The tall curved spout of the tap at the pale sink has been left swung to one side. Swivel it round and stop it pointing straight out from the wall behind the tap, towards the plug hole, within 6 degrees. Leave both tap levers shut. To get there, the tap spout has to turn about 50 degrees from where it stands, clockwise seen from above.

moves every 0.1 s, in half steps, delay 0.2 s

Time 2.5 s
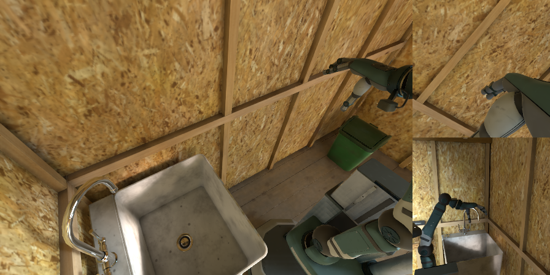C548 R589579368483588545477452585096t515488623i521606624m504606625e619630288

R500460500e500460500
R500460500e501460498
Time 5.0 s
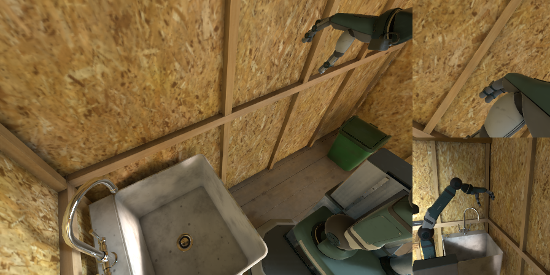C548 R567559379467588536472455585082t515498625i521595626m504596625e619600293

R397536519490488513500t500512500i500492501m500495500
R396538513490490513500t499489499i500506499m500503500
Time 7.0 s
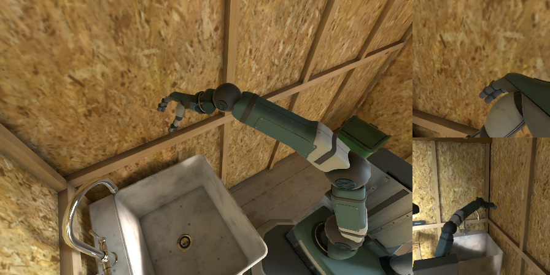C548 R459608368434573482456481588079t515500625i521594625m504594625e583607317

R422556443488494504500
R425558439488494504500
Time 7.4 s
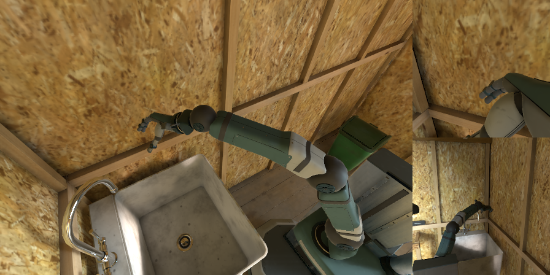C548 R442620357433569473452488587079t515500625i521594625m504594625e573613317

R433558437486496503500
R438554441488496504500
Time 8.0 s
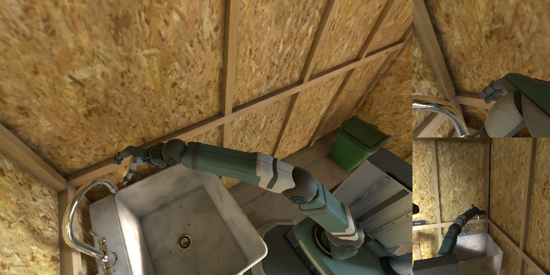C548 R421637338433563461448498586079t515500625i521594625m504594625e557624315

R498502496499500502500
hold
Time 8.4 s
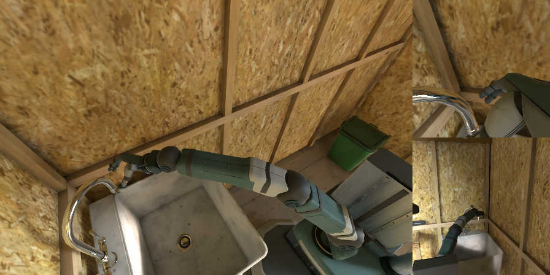C548 R417641334432561458448500585079t515500625i521594625m504594625e555626314

R464536490t500511500i500488500m500488500
R461540488500498500500i500488500m500488500
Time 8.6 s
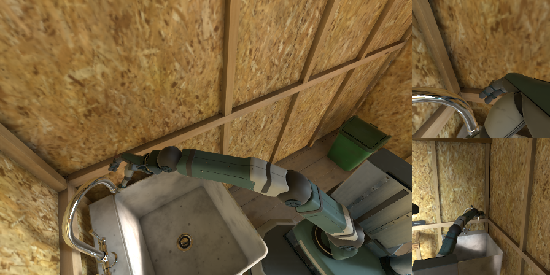C548 R417641334432560458448500585079t515500625i521594625m504594625e555626314

R470530491500498500500t500510500i500488500m500488500
R484518495t500509500i500488500m500488500
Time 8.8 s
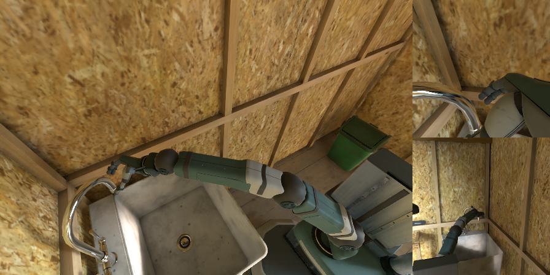C548 R413645333433561458447500585069t515504625i521588625m504589626e551630315

R492510498t500509500i500488500m500488500
R497504498t500509500i500488500m500487500
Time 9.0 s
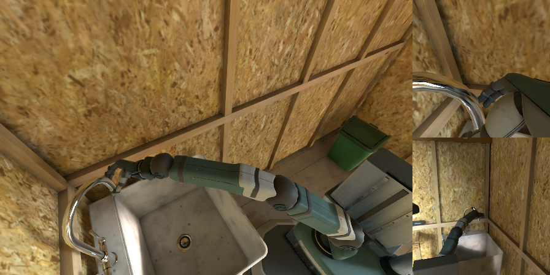C548 R410648332433561457446500584055t515510625i521581625m504581626e548634315

Rt500510500i500487500m500487500
R507500497t500511500i500488500m500488500
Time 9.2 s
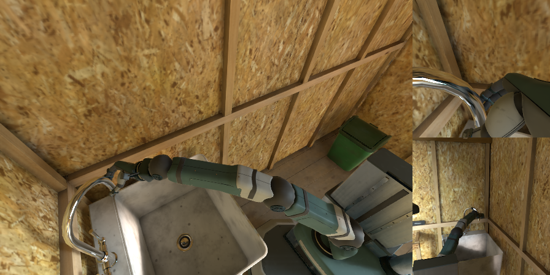C548 R409650332433561457446500584041t515516625i521573626m504573626e547635315

R518498497t500512500i500494500m500494500
R536498492t500507500m500498499
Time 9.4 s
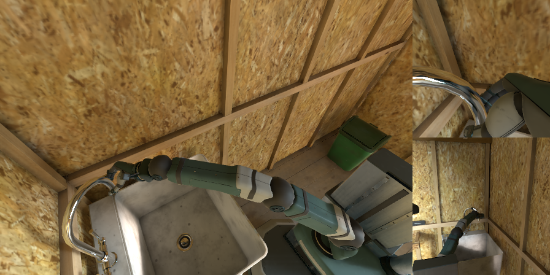C548 R408650331433561457446500584028t515521625i521565626m504565626e547635315

R550500484t500502499i500498499m500499499
R562500475500498500500t500504497i500495497m500496497
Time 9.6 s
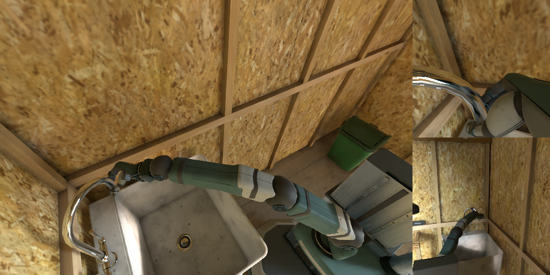C548 R410650331433560457446500584016t515528625i521559626m504561626e549632314

R568500469501496498500t500508496i500493497m500494497
R567498464501496498500
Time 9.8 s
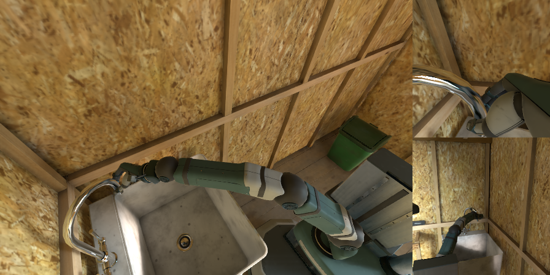C548 R415650329433560457446500584015t516530625i521558625m504562626e555625313

R563498459500496500500t499510497i499495499m500494498
R562498453498494499500m500495499
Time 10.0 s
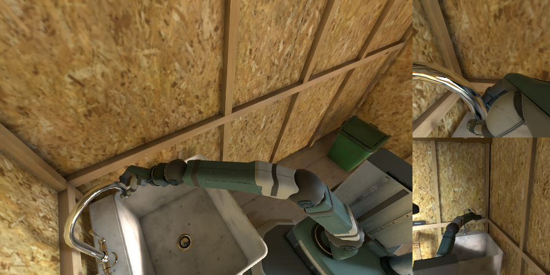C548 R423650326433560456445500583012t516530624i521555623m504560625e563618311

R558498449499492497500
R548498449501492498500
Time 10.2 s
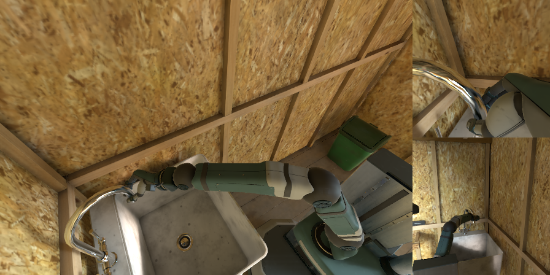C548 R429650321434560455443499582010t517530623i521553623m504559624e569613309

R537498455501492498500t497511497
R528498463t496511497
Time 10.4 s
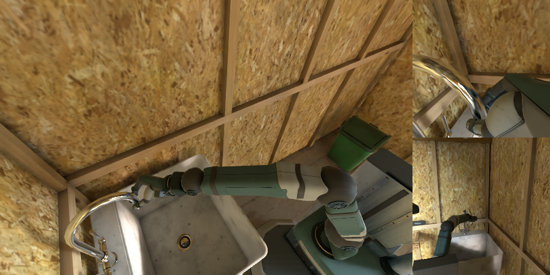C548 R435650316435560453441500581011t518530624i520554624m504559625e575610307

R517498476498496499500
R510498487
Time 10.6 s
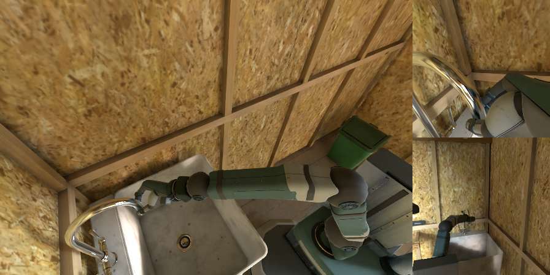C548 R439650311437561452439499579012t518530624i520555624m504560625e579608306

hold
Rt495511496i500493497
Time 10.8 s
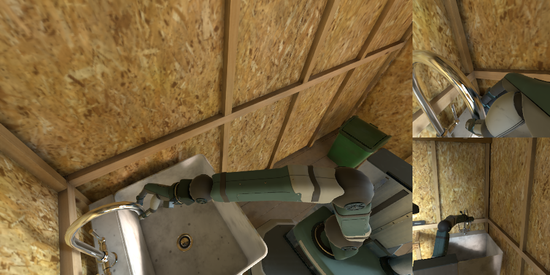C548 R441650308437560451438500579013t518529624i520556625m504560625e580607305

hold
Rt496509498i500495498m501496499
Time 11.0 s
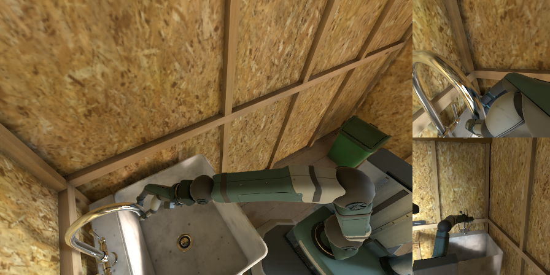C548 R441650308437560451438500578013t518529624i521556625m504560626e581607305

Rt499503500i500498500m500499500
R506496499t500499500i500501500m500501500
R504496500t500497500i499503500m500503500
R503496502500500500500t500495499i499504499m500504499
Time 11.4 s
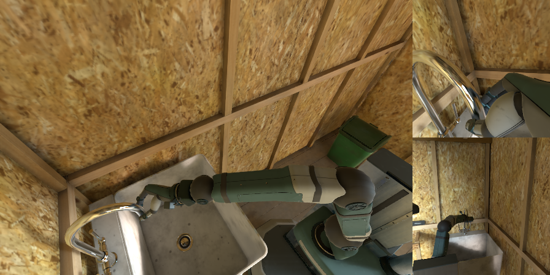C548 R441650308437560451438500578014t518529624i521556625m504560626e581607305

R507490507t499484500i499519500m500514499
R514484511500502500500t498473499i500533499m500526499
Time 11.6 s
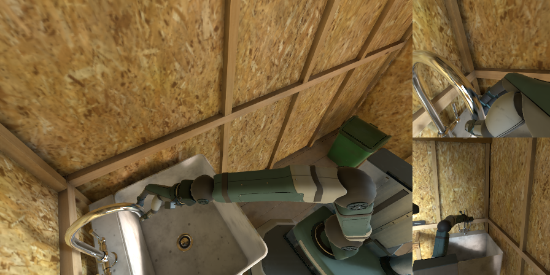C548 R442650308437560451438500578017t518527625i521558625m504562626e581607305

R529472522500504500500t498476500i501534499m500522500
R541458532500506500500t498487500i501519500m500519500
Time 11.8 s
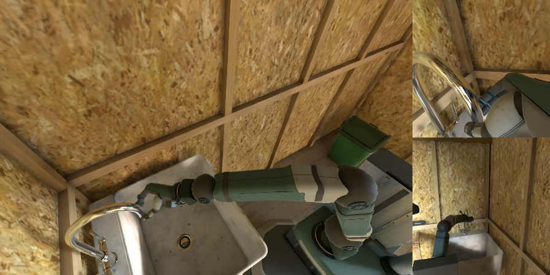C548 R442649308437560451438500579023t518524624i520561625m504564626e582606305

R554442543500508500500t499496500i501505500
R561434549501510498500
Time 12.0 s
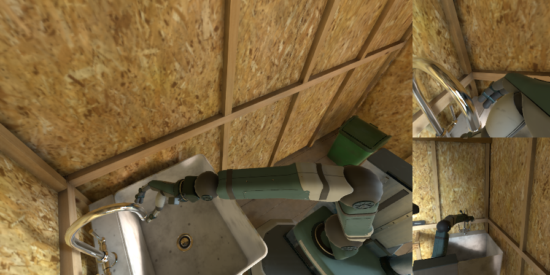C548 R445646311436560452439500580068t516503624i520589625m504585625e585605305

R563430551501510498500
R559436546500510500500
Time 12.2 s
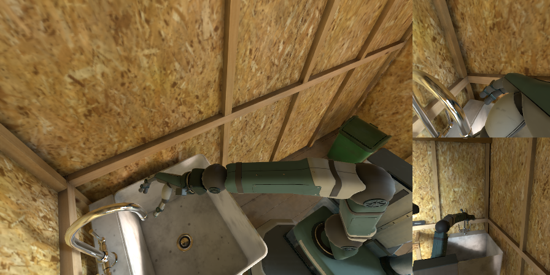C548 R451640315435560454442500581080t515499624i521596625m504593626e591603305

R543452533500508500500
R526468523498506499500
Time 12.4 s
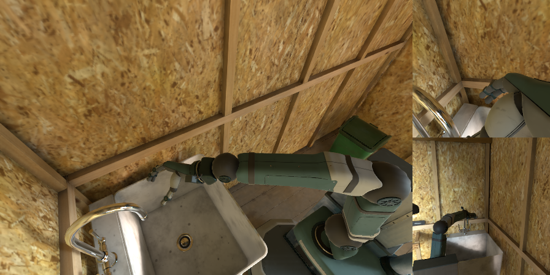C548 R458632321433561457445500584080t515499624i521594625m504594626e598602305

R510486514
R502496504
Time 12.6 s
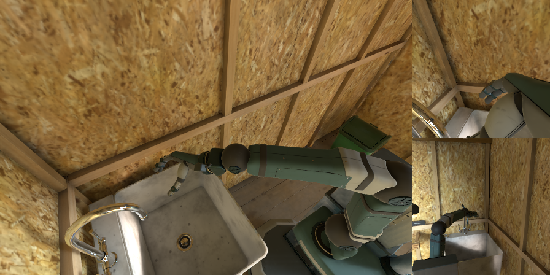C548 R463627324432560458447500585080t515499624i521594625m504594626e602601304

hold
hold
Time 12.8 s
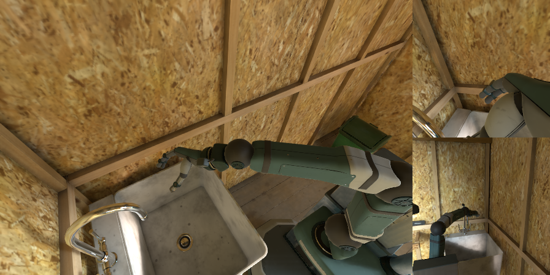C548 R465625326431560459449500586080t515499624i521594625m504594626e604601304

hold
hold
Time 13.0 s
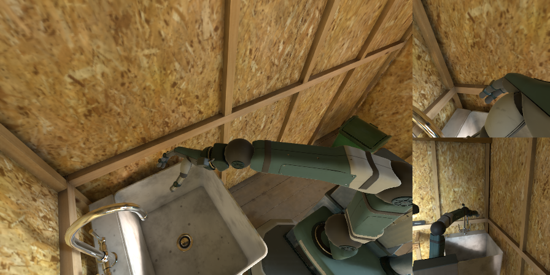C548 R465625326432560459449500586080t515499624i521594625m504594626e603601304

hold
hold
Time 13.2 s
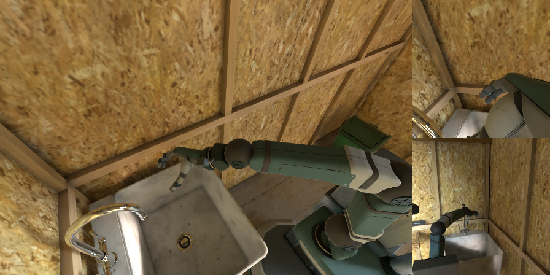C548 R465625326432560459449500586080t515499624i521594625m504594626e603601304

hold
hold
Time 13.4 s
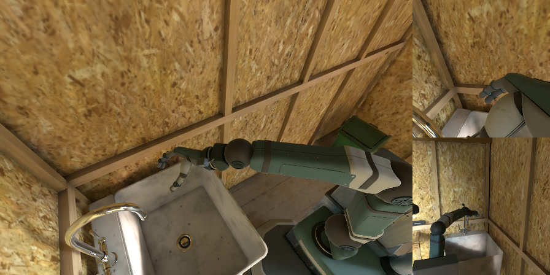C548 R465625326432560459449500586080t515499624i521594625m504594626e603601304

hold
hold
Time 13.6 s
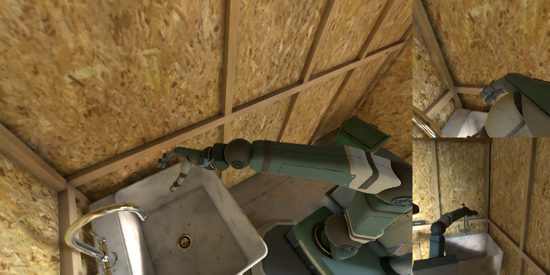C548 R465625326432560459449500586080t515499624i521594625m504594626e603601304

done
